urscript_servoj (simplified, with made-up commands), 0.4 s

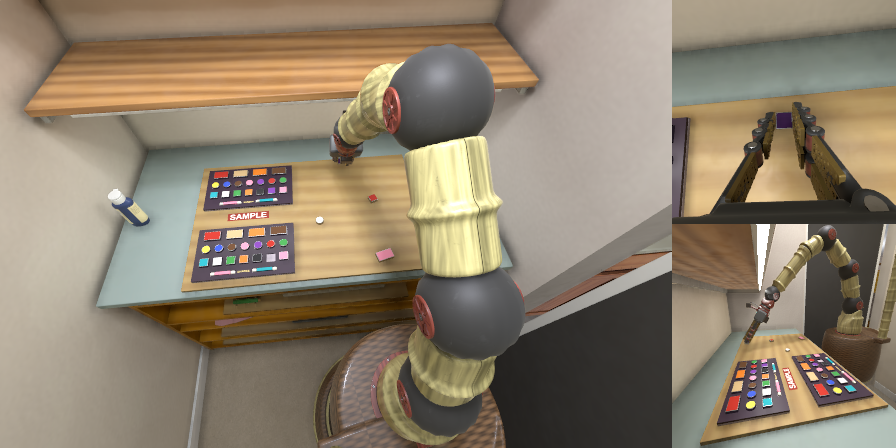R joints 2 18 23 97 -24 10 -147, 736 -48 69, 53 -9 -84, -22 -98 -3, 24. Torso joints 152. Camera 46 171 780, 52 -15 -84, -28 -96 0
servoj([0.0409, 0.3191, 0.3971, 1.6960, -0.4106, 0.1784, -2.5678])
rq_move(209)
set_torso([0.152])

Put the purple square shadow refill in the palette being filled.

servoj([-0.1098, 0.2245, 0.4487, 1.6921, -0.4547, 0.4470, -2.0642])
rq_move(224)
